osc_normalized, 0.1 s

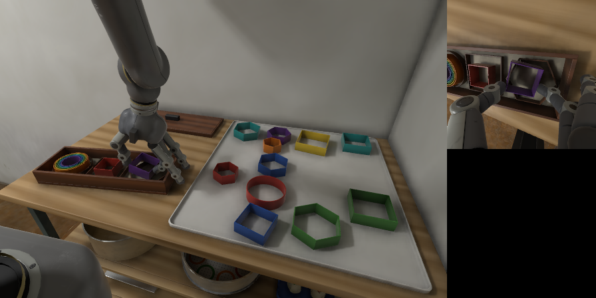R 512 87 56, 6 25 -97, 12 -96 -24, 62, tips 0 -44 176, 30 116 164, 0 41 178, -30 116 164. Base. Camera 15 -272 458, 82 21 -53, 24 -97 -2

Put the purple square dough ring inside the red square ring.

[0.002, 0.000, 0.039, 0.000, 0.000, 0.000, 0.38, 0.000, 0.000, 0.000, 0.000, -0.015, 0.008, 0.000, 0.000, 0.000, 0.000, -0.012, 0.006, 0.000, 0.000, 0.000]
